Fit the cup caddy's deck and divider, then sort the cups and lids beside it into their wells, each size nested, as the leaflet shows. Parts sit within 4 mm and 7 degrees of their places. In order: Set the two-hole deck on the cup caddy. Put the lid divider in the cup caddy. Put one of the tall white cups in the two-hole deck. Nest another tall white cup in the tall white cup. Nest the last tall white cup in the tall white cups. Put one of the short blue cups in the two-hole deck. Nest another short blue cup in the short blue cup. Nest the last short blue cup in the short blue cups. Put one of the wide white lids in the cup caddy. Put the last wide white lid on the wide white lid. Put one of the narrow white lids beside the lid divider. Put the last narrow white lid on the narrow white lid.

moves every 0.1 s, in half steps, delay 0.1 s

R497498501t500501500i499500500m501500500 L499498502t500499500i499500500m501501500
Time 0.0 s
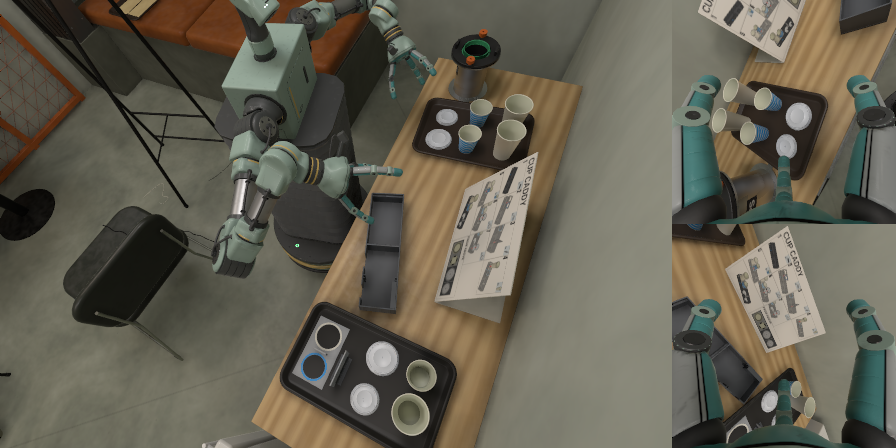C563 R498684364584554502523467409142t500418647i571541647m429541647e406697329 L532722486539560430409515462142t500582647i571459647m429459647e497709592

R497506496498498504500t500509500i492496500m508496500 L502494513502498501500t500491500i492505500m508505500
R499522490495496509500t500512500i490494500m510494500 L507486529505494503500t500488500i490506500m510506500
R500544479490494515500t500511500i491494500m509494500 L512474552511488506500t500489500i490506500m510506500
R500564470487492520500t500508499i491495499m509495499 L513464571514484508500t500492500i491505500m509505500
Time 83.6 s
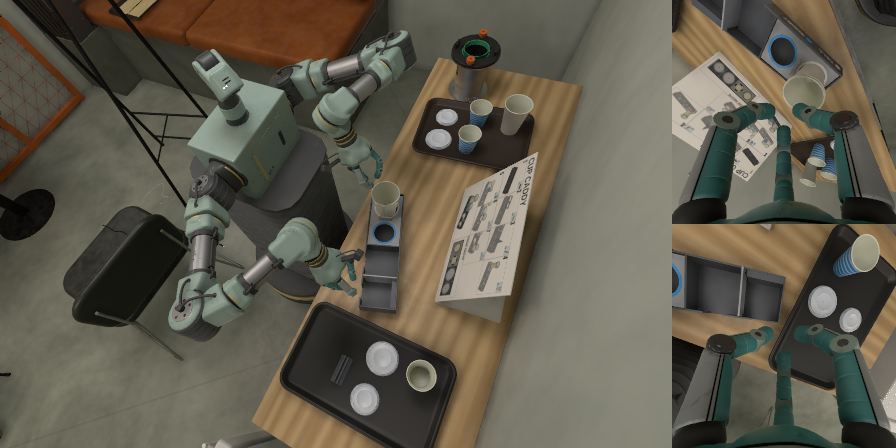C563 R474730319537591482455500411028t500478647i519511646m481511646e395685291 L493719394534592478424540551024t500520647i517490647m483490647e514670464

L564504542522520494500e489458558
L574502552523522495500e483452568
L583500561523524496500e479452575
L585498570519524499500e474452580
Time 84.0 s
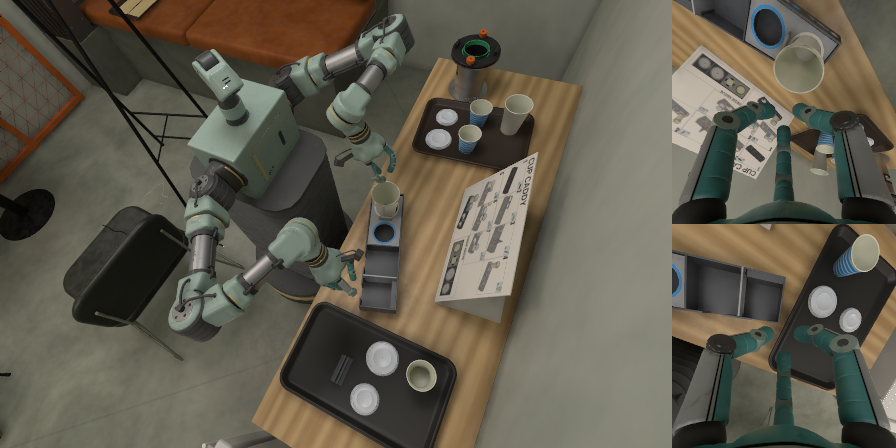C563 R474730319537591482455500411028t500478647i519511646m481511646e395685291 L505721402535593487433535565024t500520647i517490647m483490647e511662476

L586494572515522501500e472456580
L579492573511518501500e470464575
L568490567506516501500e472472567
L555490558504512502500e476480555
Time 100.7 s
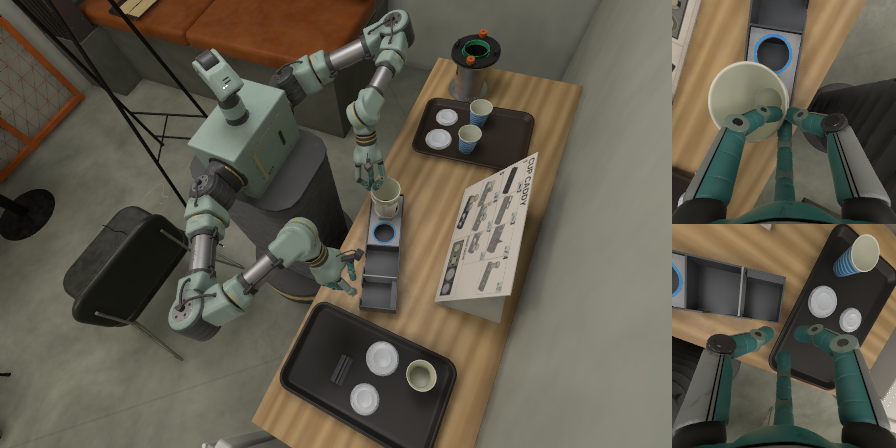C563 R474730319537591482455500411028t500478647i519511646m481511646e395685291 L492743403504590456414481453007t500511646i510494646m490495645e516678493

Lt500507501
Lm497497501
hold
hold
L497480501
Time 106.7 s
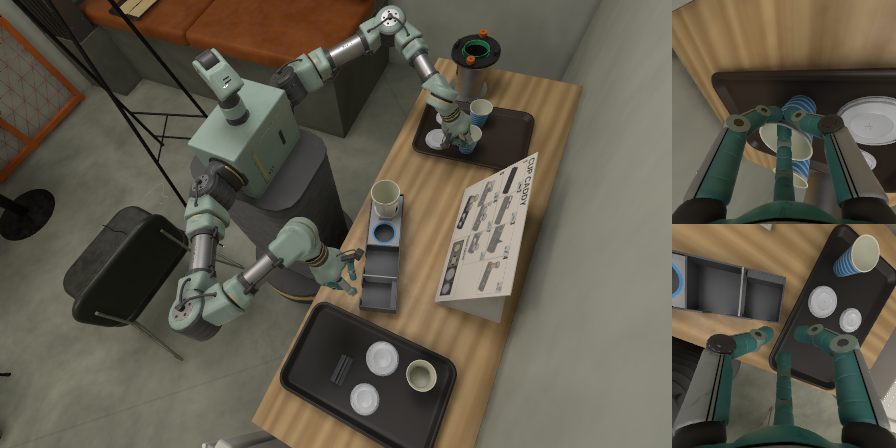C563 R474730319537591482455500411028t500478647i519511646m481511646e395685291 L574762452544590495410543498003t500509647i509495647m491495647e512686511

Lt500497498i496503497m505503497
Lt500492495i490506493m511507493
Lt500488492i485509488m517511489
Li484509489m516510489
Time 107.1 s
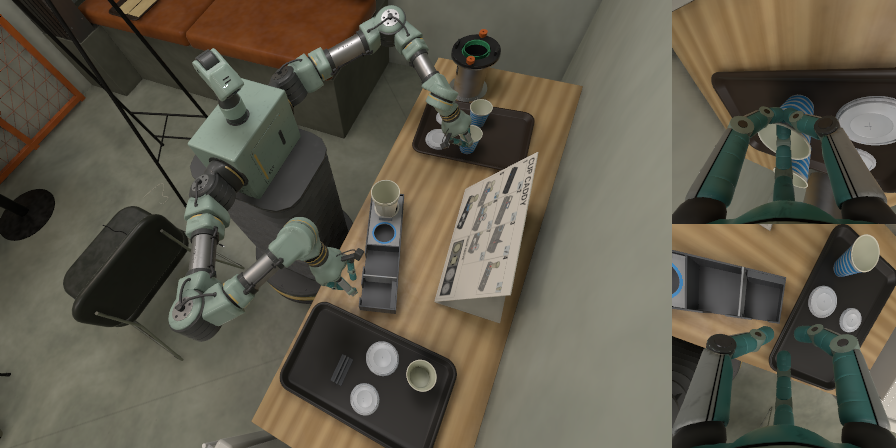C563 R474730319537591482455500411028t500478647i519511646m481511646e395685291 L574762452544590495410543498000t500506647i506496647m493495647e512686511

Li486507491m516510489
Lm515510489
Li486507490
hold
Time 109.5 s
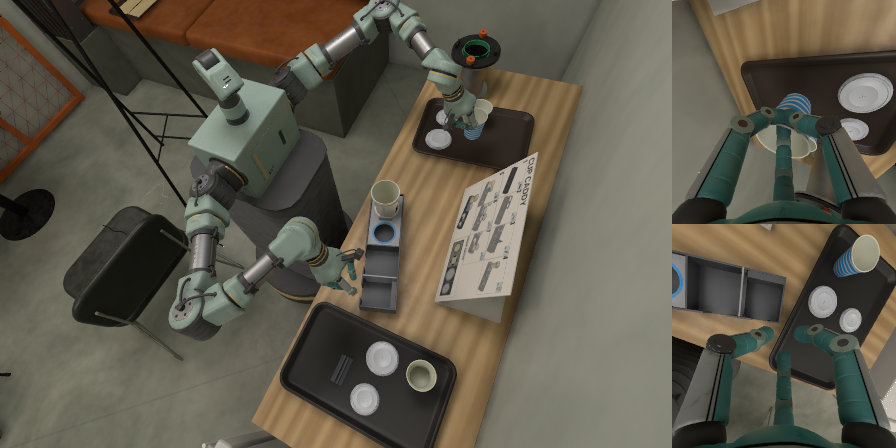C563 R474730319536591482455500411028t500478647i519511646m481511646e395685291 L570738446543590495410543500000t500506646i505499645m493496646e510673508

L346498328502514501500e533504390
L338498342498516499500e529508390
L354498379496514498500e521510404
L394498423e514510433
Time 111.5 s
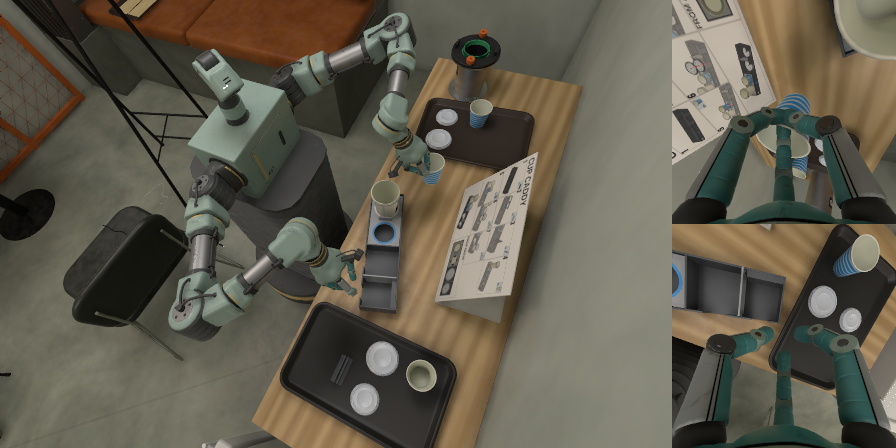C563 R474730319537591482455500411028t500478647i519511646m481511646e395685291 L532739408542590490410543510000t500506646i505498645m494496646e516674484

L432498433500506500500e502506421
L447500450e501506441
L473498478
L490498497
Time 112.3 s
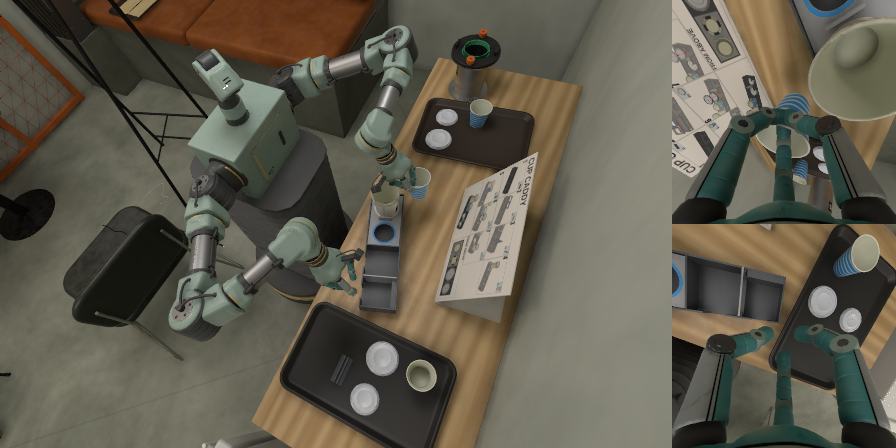C563 R474730319537591482455500411028t500478647i519511646m481511646e395685291 L521739397542590488411543513000t500506646i505499645m493496646e516674470

L494500469502504501500
L491502445504506502500
L490504426505506503500
L485508407507508504500
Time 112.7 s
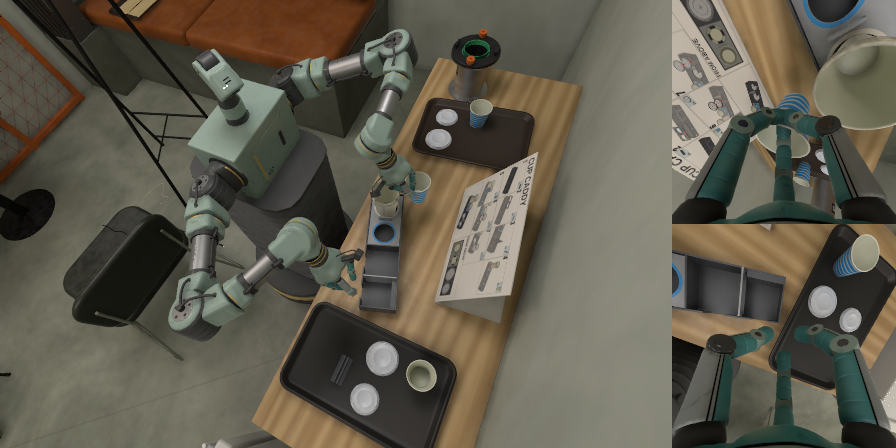C563 R474730319537591482455500411028t500478647i519511646m481511646e395685291 L520739390541591489411542516000t500506646i505498645m493496646e515674461

L477508396509510505500
L456508401507510504500
L434506416505510503500
L410506448503506504500
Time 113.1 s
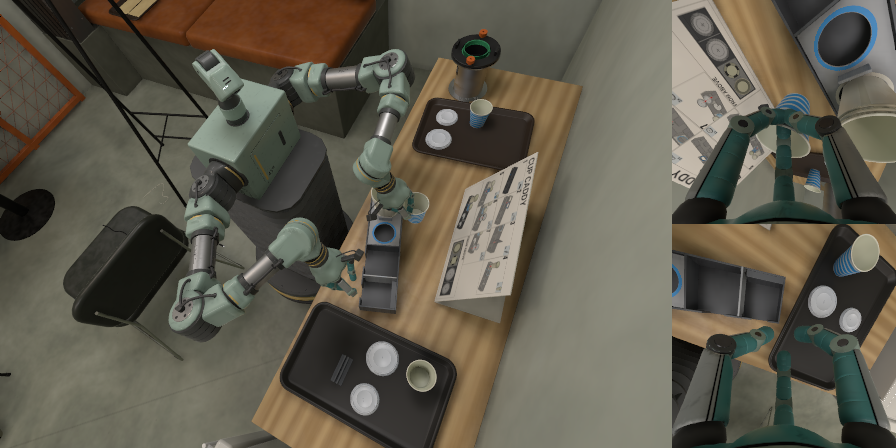C563 R474730318536591482455500411028t500478647i519511646m481511646e395685291 L514741371538592492411539523000t500506646i505498645m493496646e509675442

L396504477e475504445
L400506500e481506460
L416510507e484508466
L447518510e494514481
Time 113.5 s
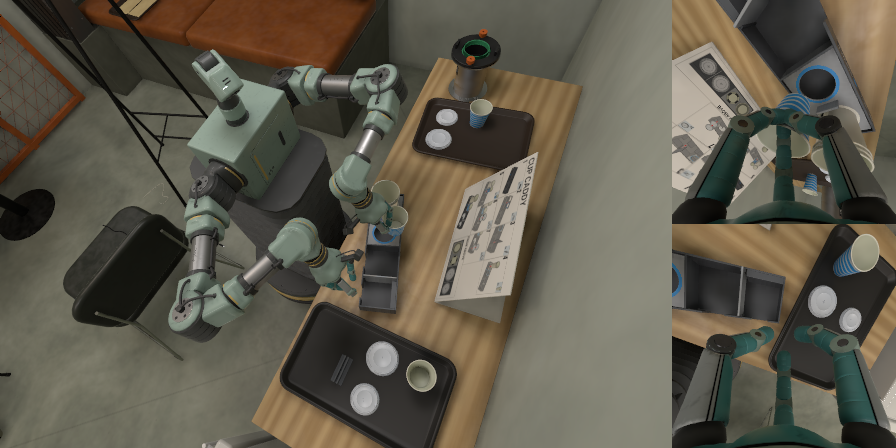C563 R474730319537591482455500411028t500478647i519511646m481511646e395685291 L499743366536593492411537525000t500506646i505499645m493496646e506675435

L470522509
L489518508
hold
hold
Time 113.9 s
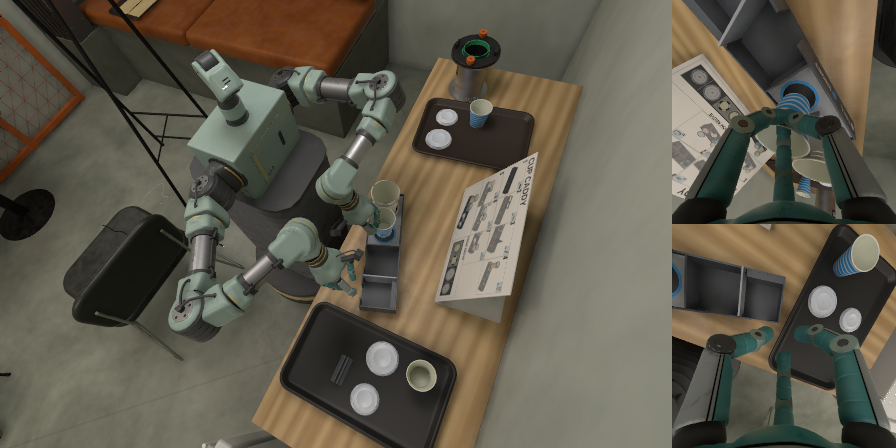C563 R474730319537591482455500411028t500478647i519511646m481511646e395685291 L491746367536593492411537525000t500506646i505499645m493496646e505677432

hold
hold
hold
hold
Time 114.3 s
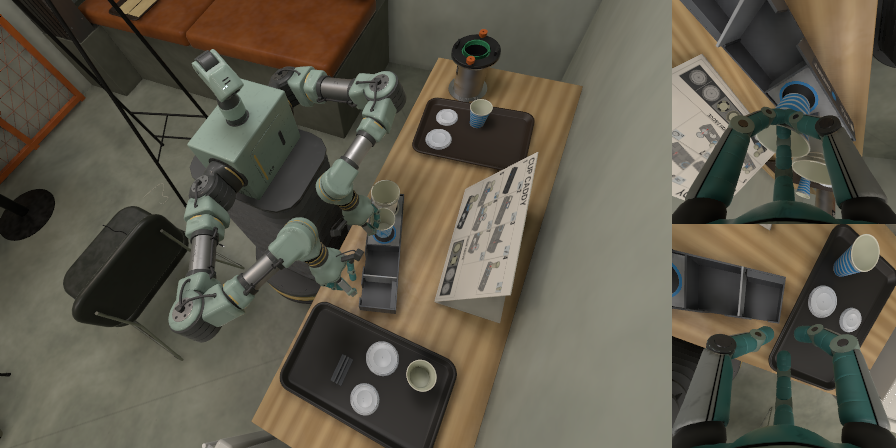C563 R474730319537591482455500411028t500478647i519511646m481511646e395685291 L491747368536593492411537525000t500506646i505498645m493496646e505677432

L501512503501500498500
L502526505
L502544505
L500552504
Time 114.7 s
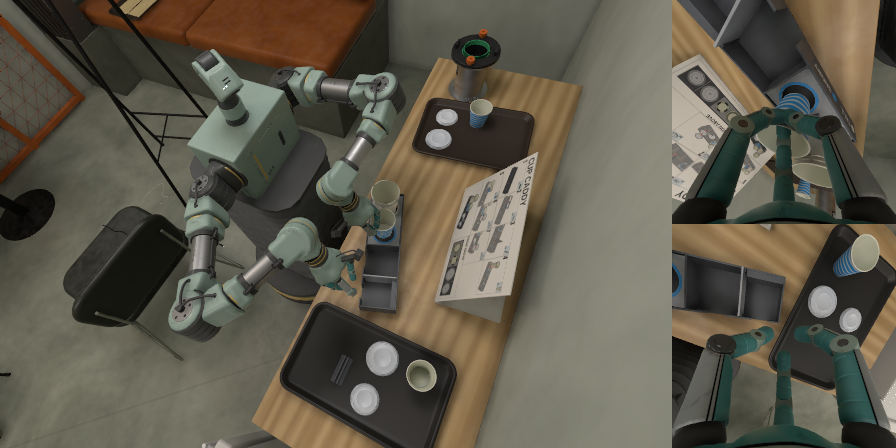C563 R474730319537591482455500411028t500478647i519511646m481511646e395685291 L492749368537593492411538525000t500506646i505498645m493496646e505678431

L499550502
L499542502
L499534502
L498528504m514510490
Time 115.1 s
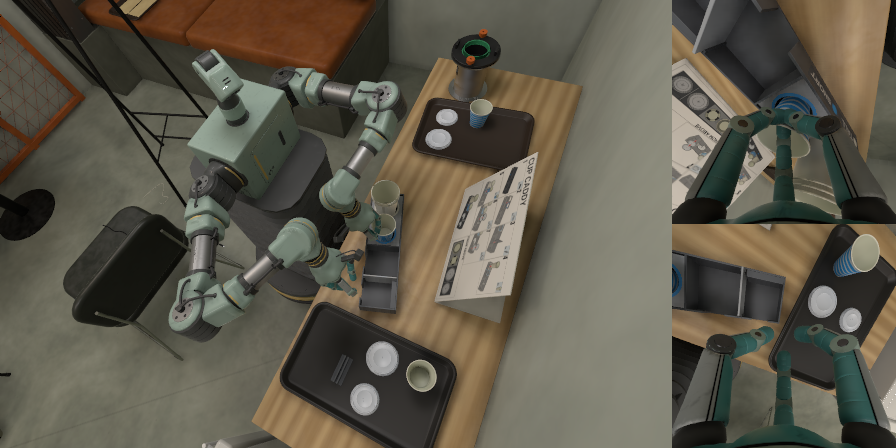C563 R474730319537591482455500411028t500478647i519511646m481511646e395685291 L492759368537593492411538526000t500506646i505499645m493496646e506685430

L500518504
Lt500491495i490505493m511507493
Lt500497499i497502498m504502498
Lt500501500i501499500m499499500
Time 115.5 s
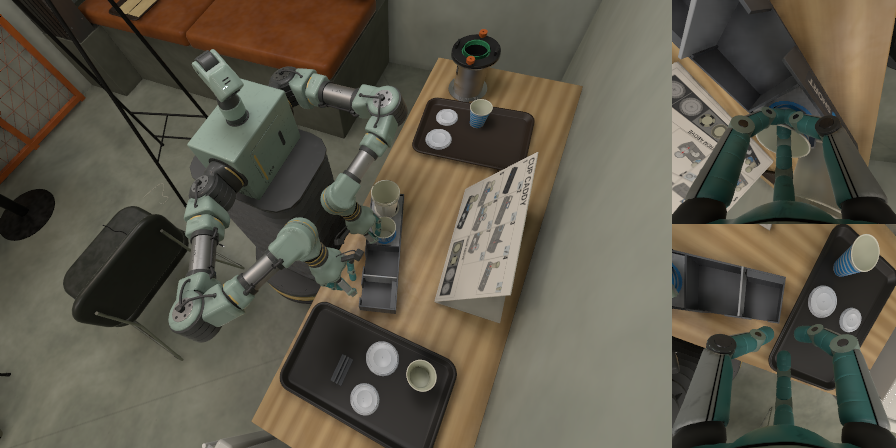C563 R474730319537591482455500411028t500478647i519511646m481511646e395685291 L492762368537593492411538526000t500506646i505499645m493496646e506687429

Lt500502500i502499500m498499500
Lt500503499i502499499m497499499
Lt500503499i503499499m497499499
Lt500510500i508495501m491495500
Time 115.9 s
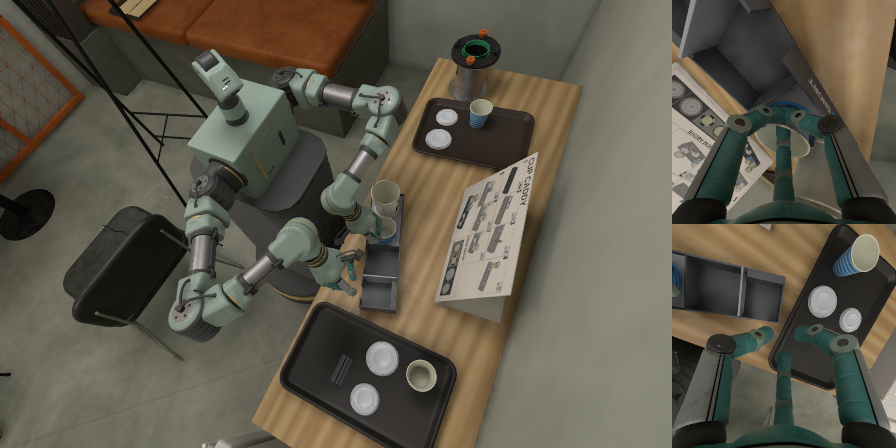C563 R474730319537591482455500411028t500478647i519511646m481511646e395685291 L492762368537593492411538526002t500509646i508497645m491494646e506687430

Li508494502m492496501
Lt500508501i507495502
Li504497501
hold
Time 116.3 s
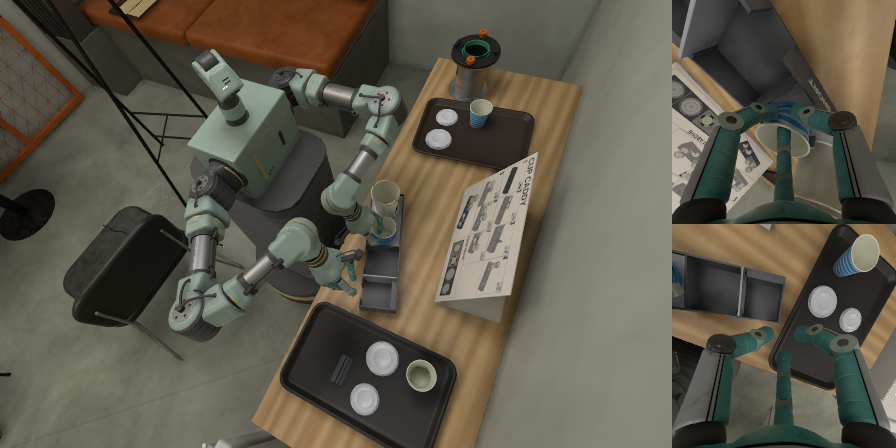C563 R474730319537591482455500411028t500478647i519511646m481511646e395685291 L492762368537593492411538526020t500518646i515492646m484490646e506687430

Li501499500
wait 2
L499480502
L499462502
L499440502e498470508
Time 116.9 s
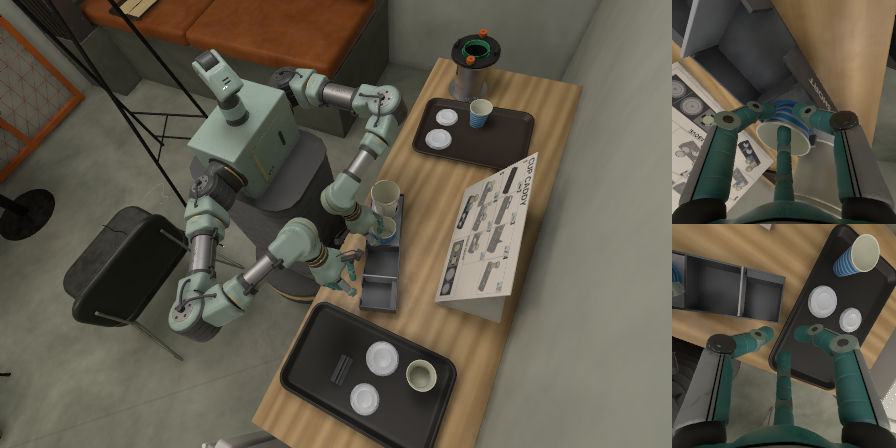C563 R474730319537591482455500411028t500478647i519511646m481511646e395685291 L492761368537593492411538526023t500520647i517490646m483490647e506686430

L500430504t500503500i503498500m497498500
L504420509500496500500
L513416518500492500500
L531420540498488499500
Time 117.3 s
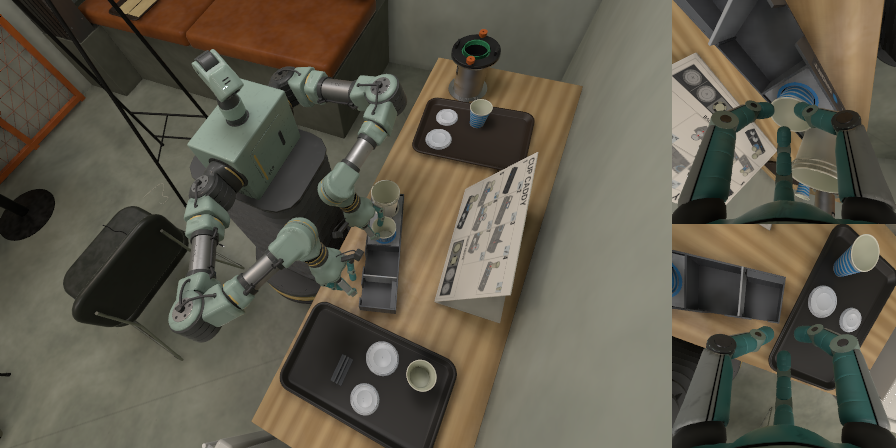C563 R474730319537591482455500411028t500478647i519511646m481511646e395685291 L493748368537593492411538525028t500522647i519489646m481489647e505679432

L549430564497486496500
L568450583497488496500
L578472595499488497500e535490602
L582488600498490499500
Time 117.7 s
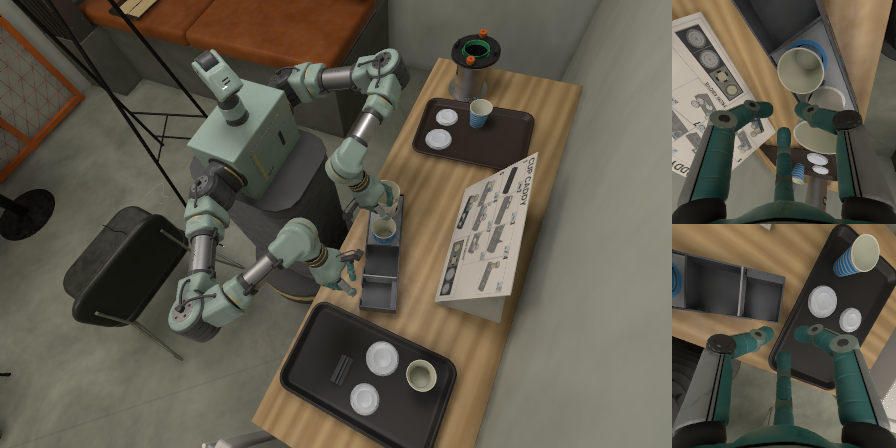C563 R474730319537591482455500411028t500478647i519511646m481511646e395685291 L502737380539592494410540517030t500523647i520489647m480488647e508670443

L582496600498490499500
L582498600499490497500
L582498600499490497500
L582496600499492497500
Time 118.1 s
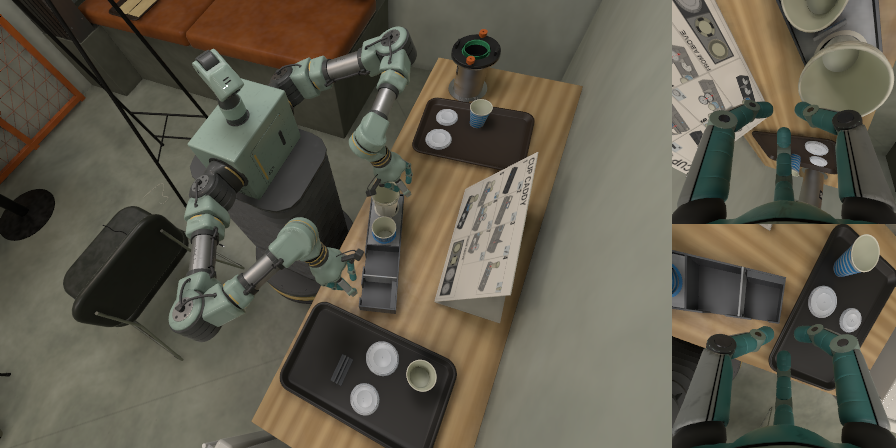C563 R474730319537591482455500411028t500478647i519511646m481511646e395685291 L518736397540592496409540511030t500523647i520489647m480488647e514670464

L582496600499492497500
L582498600499490497500
L582498600498490499500
L584498601498490499500e494526595
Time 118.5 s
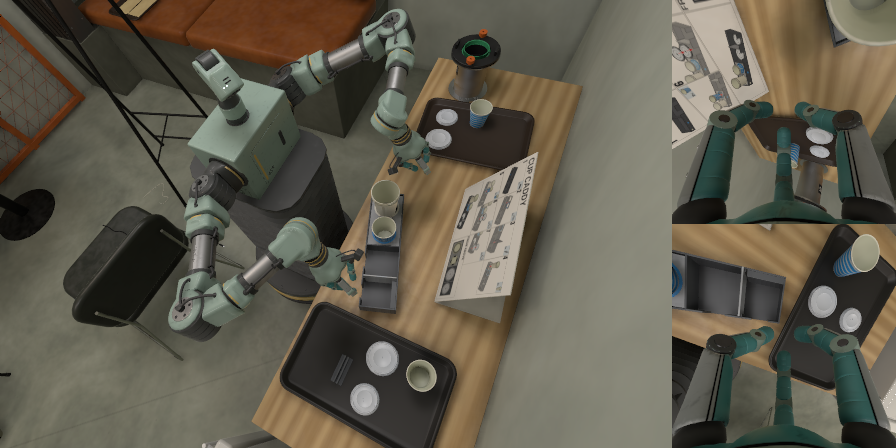C563 R474730319537591482455500411028t500478647i519511646m481511646e395685291 L535736417541591497409541505030t500523647i520489647m480488647e515672489

L582498600499490497500
L582498600499490497500
L582498600499490497500
L582496600499492497500
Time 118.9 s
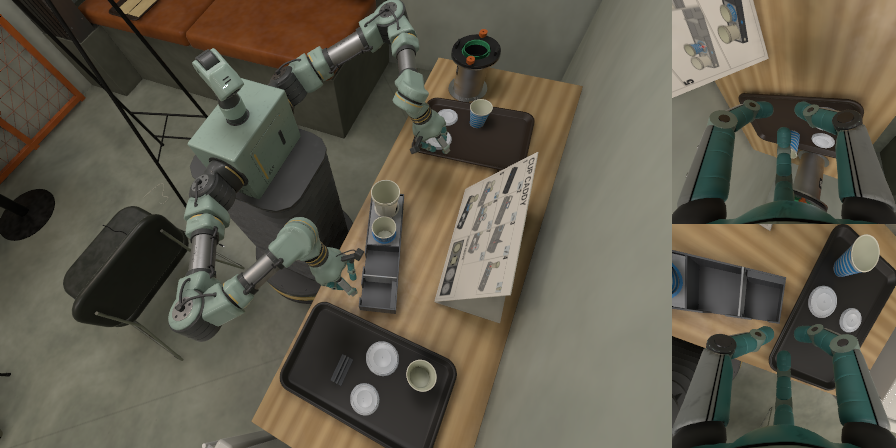C563 R474730319537591482455500411028t500478647i519511646m481511646e395685291 L551736435542591499409542499030t500523647i520489647m480488647e512676505

L581498597499492497500
L581498597497490496500
L581498597497490496500
L582498600499490497500
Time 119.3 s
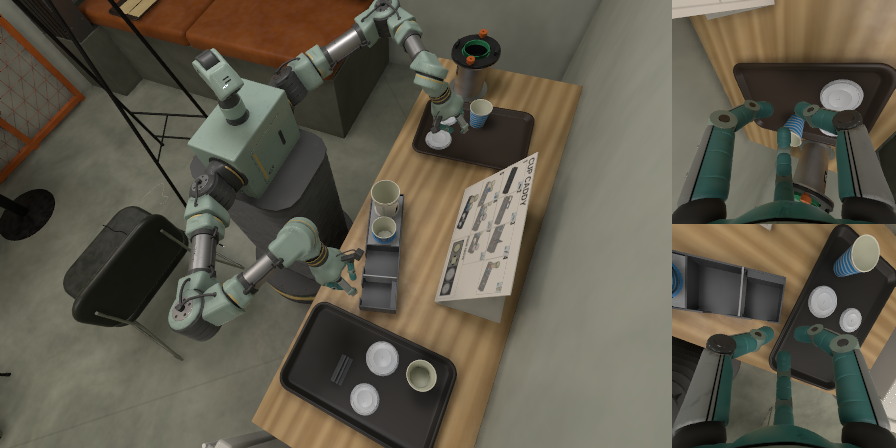C563 R474730319537591482455500411028t500478647i519511646m481511646e395685291 L565736451543590500410543494030t500523647i520489647m480488647e510679514

L580498599499492497500
L581502597499490497500
L578512595499490497500
L567532582499488497500
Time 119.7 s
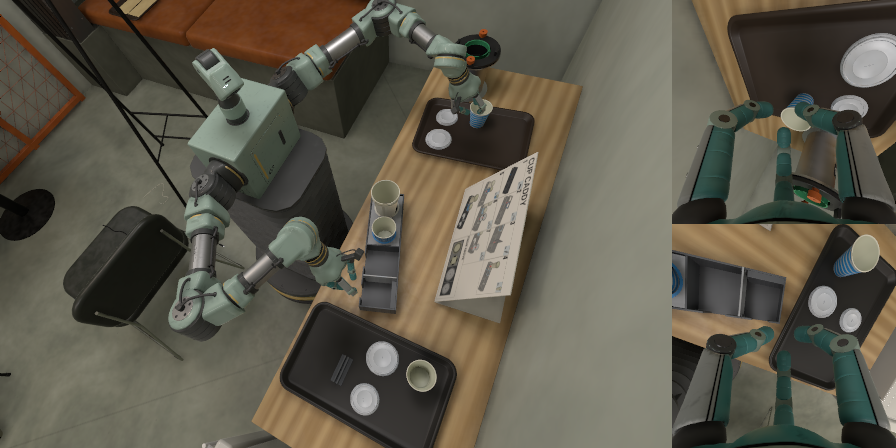C563 R474730319537591482455500411028t500478647i519511646m481511646e395685291 L582737471544590502411544488030t500523647i520489647m480488647e507684521

L551552565497490496500
L531562540497492496500
L515560522499494497500
L504552509
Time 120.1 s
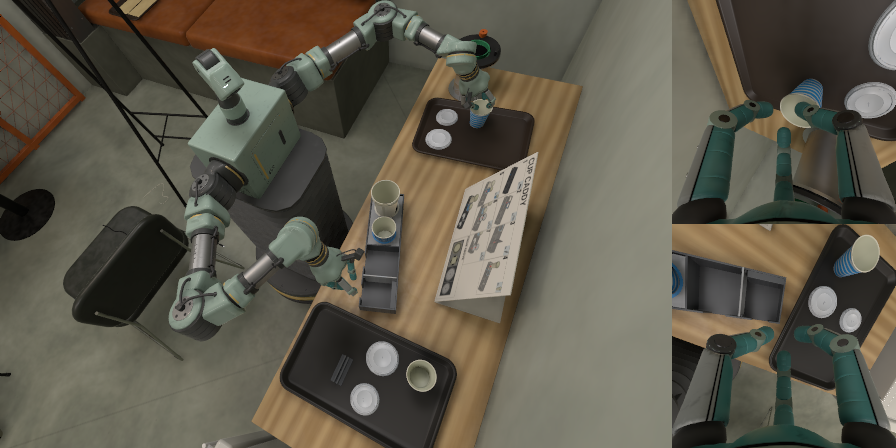C563 R474730319537591482455500411028t500478647i519511646m481511646e395685291 L589747480545589503412545483030t500523647i520489647m480488647e507688522

L501542503
L498526499
hold
hold
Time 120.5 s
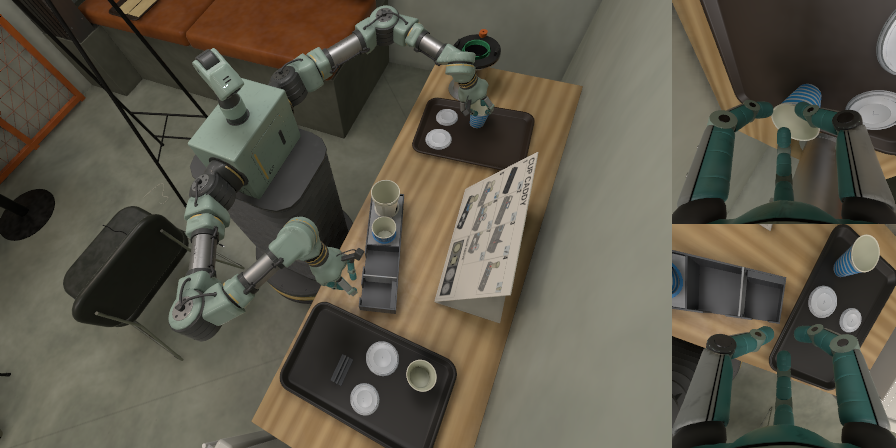C563 R474730319537591482455500411028t500478647i519511646m481511646e395685291 L590754480545589504413545482030t500523647i520489647m480488647e508693522

hold
hold
L497496501
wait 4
L496496498
hold
hold
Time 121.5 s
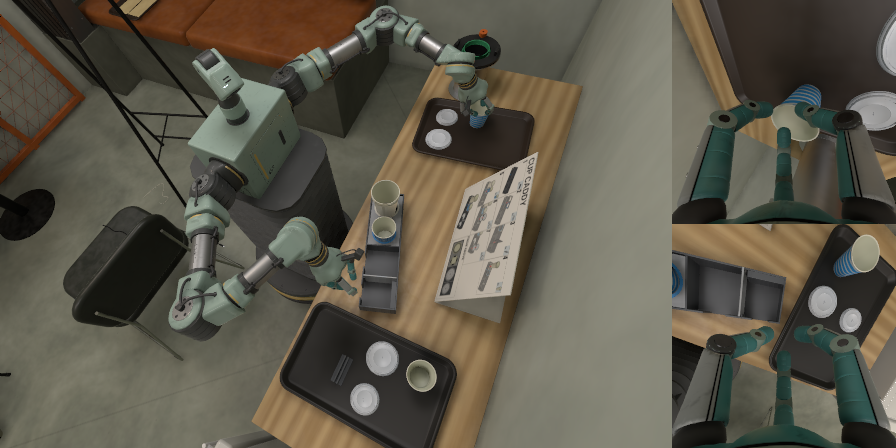C563 R474730319537591482455500411028t500478647i519511646m481511646e395685291 L590754480545589504413545482030t500523647i520489647m480488647e508693522

hold
L496506500
L496518500
L496528500
L498530499
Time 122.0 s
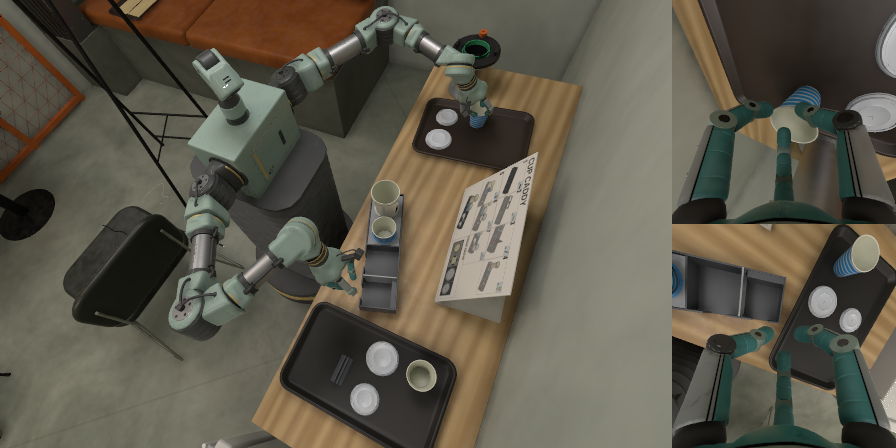C563 R474730319537591482455500411028t500478647i519511646m481511646e395685291 L590756480545589504413545482030t500523647i520489647m480488647e508693522

L498528499
L497524501
L497514501
hold
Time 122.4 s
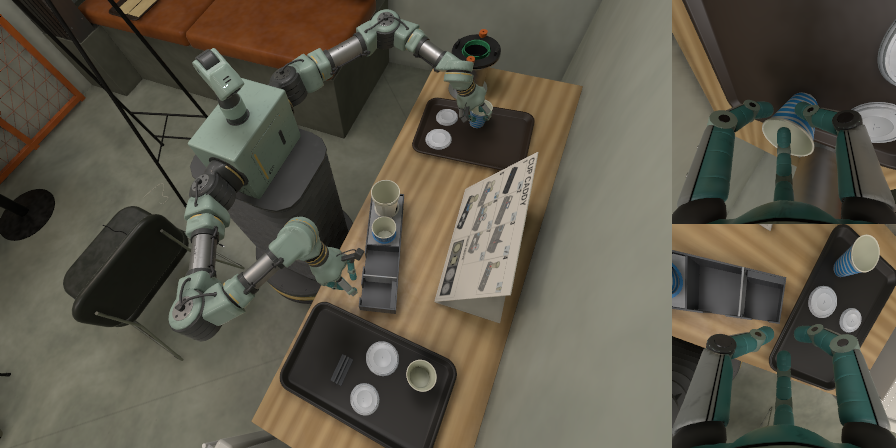C563 R474730319536591482455500411028t500478647i519511646m481511646e395685291 L590761480545589504413545482030t500523647i520489647m480488647e509696522

hold
Lt500495500i497502500m504502500
Lt500494500i496502500
Lt500494500i496502500m504503500
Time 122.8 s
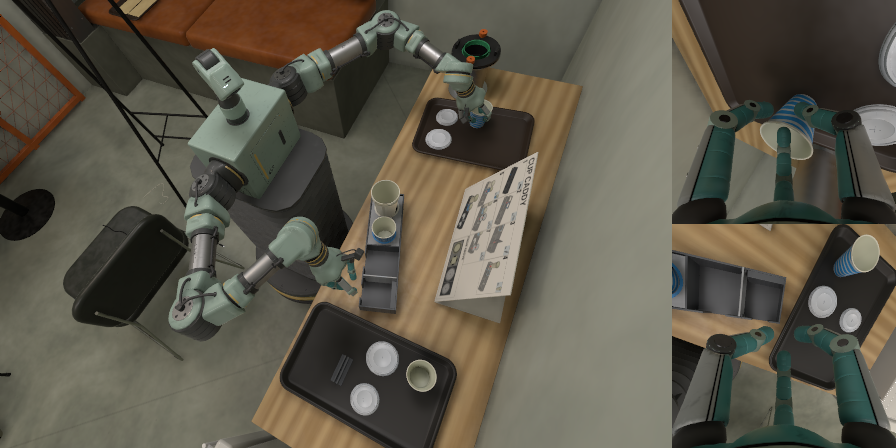C563 R474730319537591482455500411028t500478647i519511646m481511646e395685291 L590762480545589504413545482027t500521647i519489647m481489647e509696522

Lt500494500i496502500m504503500
Lt500494500i496503500m504503500
Lt500494500i496503500m505502500
Lt500494500i496503500m505502500
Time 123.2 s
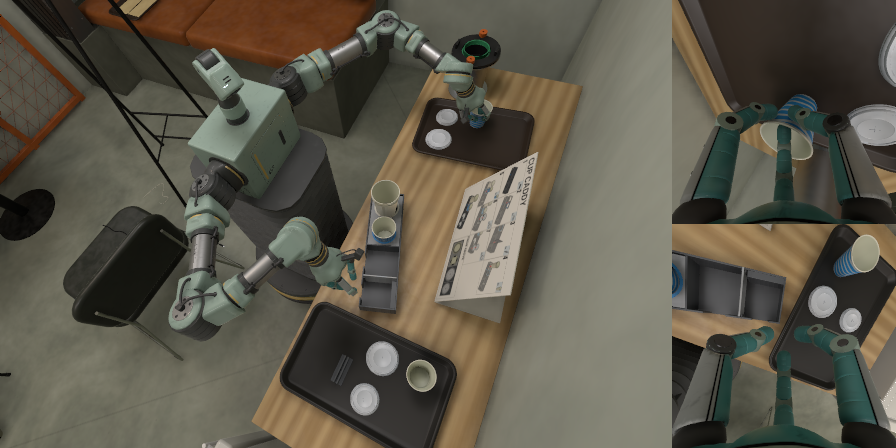C563 R474730319537591482455500411028t500478647i519511646m481511646e395685291 L590762480545589504413545482014t500513647i514492647m486492647e509696522

Lt500494500i495502500m505502500
Lt500494500i495502500m505503500
Li495502500m505503500
Li495503500m505503500
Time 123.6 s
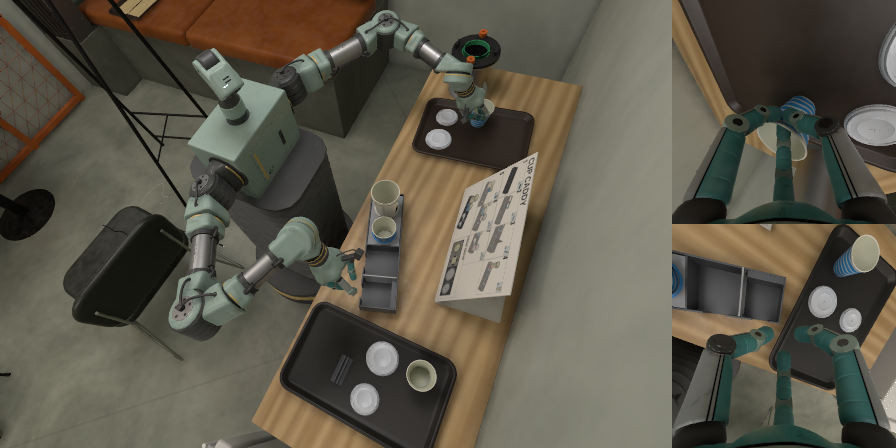C563 R474730319537591482455500411028t500478647i519511646m481511646e395685291 L590762480545589504413545482003t500506647i509494647m491494647e509696522

Lt500499499i495503499m500501499
Lt500495498i496503498m505503497
Lt500490495i490506493m511507493
Lt500486492i485509489m517510489
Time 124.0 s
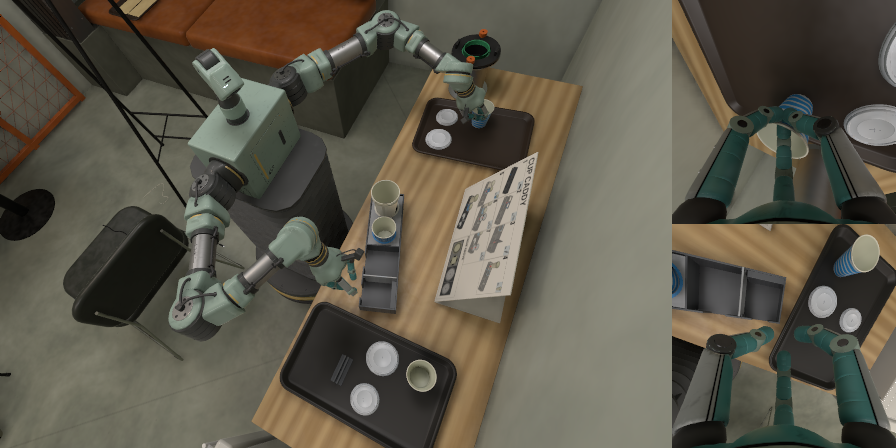C563 R474730319537591482455500411028t500478647i519511646m481511646e395685291 L590762480545589504413545482000t500506647i508496648m492495647e509696522

Lt500485491i483510488m518511488
L497494501
L497480501
L497464501
